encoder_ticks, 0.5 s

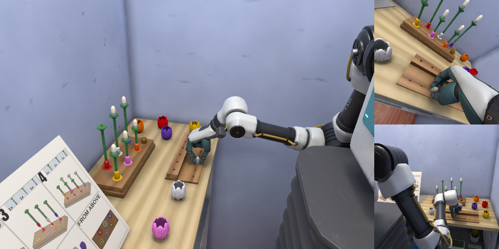R joints -10 25 116 13 -68 20, 400 -340 30, 0 0 -100, 99 -14 0, 7, tips 15 36 125, 24 58 126, 6 58 126, -10 40 62, -21 40 56. Torso joints 418. Base. Camera 292 452 597, 16 -86 -48, -98 -20 3
1935,2337,3367,2200,1273,2273,7,15,36,125,24,58,126,6,58,126,-10,40,62,-21,40,56,418,0,0,2048

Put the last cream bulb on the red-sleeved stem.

1939,2346,3381,2206,1256,2280,0,15,41,123,24,56,125,6,55,125,-10,41,61,-21,40,56,418,0,0,2048
